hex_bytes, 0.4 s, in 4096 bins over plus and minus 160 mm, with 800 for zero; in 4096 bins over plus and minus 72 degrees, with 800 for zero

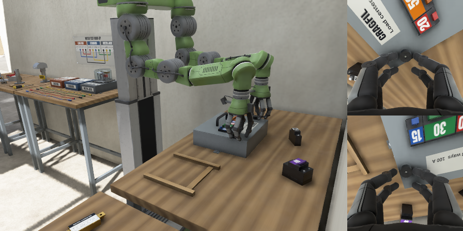R 241 396 909, 0 100 0, 75 0 66, 31, tips 18 -24 147, 18 23 146, -18 23 146, -18 -23 146. L 389 396 1129, 1 100 0, -33 0 94, 31, tips 19 24 147, 18 -23 147, -18 -23 147, -18 23 147. Base. Camera 485, -1 32 95, 100 4 0

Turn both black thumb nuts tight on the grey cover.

84F8B4800801806288C048008008008008008008008008008008008008548AC7F97FE803298C10800800800800800800800800800800800800800800800
